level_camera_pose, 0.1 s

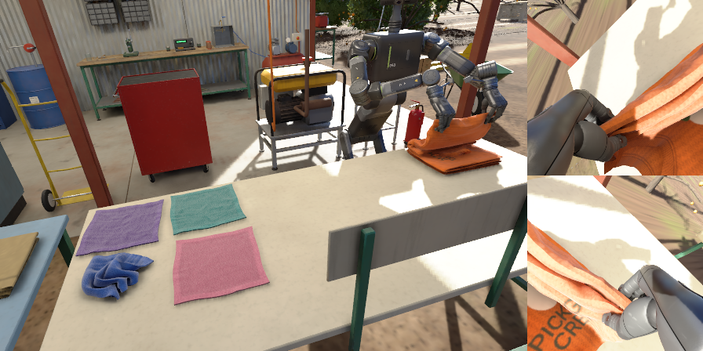R 747 538 1323, -3 100 8, 36 9 -93, 2, tips 18 34 125, 21 52 126, 4 50 125, -11 46 120, -28 88 110. L 981 538 1387, -2 100 9, -17 -9 98, 1, tips 17 -37 125, 22 -55 127, 1 -51 126, -12 -45 120, -28 -49 109. Base. Camera 1516, -3 48 88, 100 6 0
R687634581497600508536509407002t500500500i500500500m500500500r500500500l500500500 L745635597498600509483491598001t500500500i500500500m500500500r500500500l500500500 B500500500

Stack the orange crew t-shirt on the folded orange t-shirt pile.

R687641581497600508536509407000t503544475i497472485m501487493r499499499l501500500 L745641597498600509483491598000t505456474i496529485m504513492r501503499
